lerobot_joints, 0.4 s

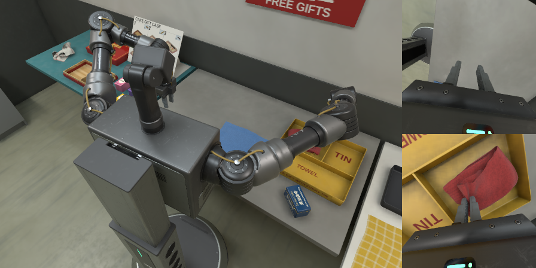R joints 98 38 -128 52 -63 38 -49, 617 -455 46, -2 23 -97, 38 90 20, 7. L joints 120 36 -115 131 -70 14 -88, 418 240 162, 0 0 -100, 100 0 0, 36. Torso joints 680. Base. Camera -320 -389 979, 57 35 -74, 49 -87 -4
{"right_j1.pos": 97.8, "right_j2.pos": 37.7, "right_j3.pos": -127.6, "right_j4.pos": 51.8, "right_j5.pos": -63.4, "right_j6.pos": 37.7, "right_j7.pos": -48.6, "right_grip.pos": 6, "left_j1.pos": 120.2, "left_j2.pos": 35.9, "left_j3.pos": -115.0, "left_j4.pos": 130.7, "left_j5.pos": -69.7, "left_j6.pos": 14.0, "left_j7.pos": -87.8, "left_grip.pos": 33, "t1.pos": 680.5, "forward.pos": 0.0, "left.pos": 0.0, "turn_left.pos": 0.0}

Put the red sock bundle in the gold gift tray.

{"right_j1.pos": 95.4, "right_j2.pos": 34.7, "right_j3.pos": -132.9, "right_j4.pos": 42.3, "right_j5.pos": -62.7, "right_j6.pos": 46.4, "right_j7.pos": -51.6, "right_grip.pos": 7, "left_j1.pos": 120.2, "left_j2.pos": 35.9, "left_j3.pos": -114.9, "left_j4.pos": 130.6, "left_j5.pos": -69.7, "left_j6.pos": 14.1, "left_j7.pos": -87.8, "left_grip.pos": 33, "t1.pos": 680.3, "forward.pos": 0.0, "left.pos": 0.0, "turn_left.pos": 0.0}
